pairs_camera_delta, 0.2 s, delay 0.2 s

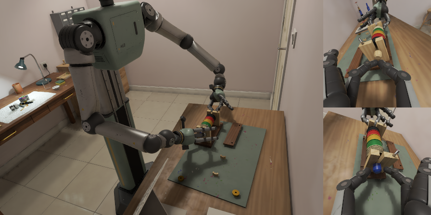R 185 139 1066, 71 3 70, 69 -20 -69, 29, tips 0 -24 145, 23 100 131, 0 23 147, -23 101 131. L 306 18 1237, -28 77 -57, -72 22 66, 0, tips 0 10 144, 23 -91 138, 0 -5 146, -23 -94 136. Base. Camera 762, -15 -85 -51

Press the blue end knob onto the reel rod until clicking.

R: position x=+1 y=-1 z=+2 grip=-7 thumb thumb_x=+0 thumb_y=+4 thumb_z=+0 index index_x=+0 index_y=+2 index_z=-2 middle middle_x=+0 middle_y=-4 middle_z=+0 ring ring_x=+0 ring_y=+2 ring_z=-2 | L: position x=+0 y=+0 z=+0 thumb thumb_x=+0 thumb_y=-3 thumb_z=+0 index index_x=+0 index_y=+0 index_z=+1 middle middle_x=+0 middle_y=+3 middle_z=-2 ring ring_x=+0 ring_y=-1 ring_z=-2 | base forward=+0 left=+0 turn_left=+0.0
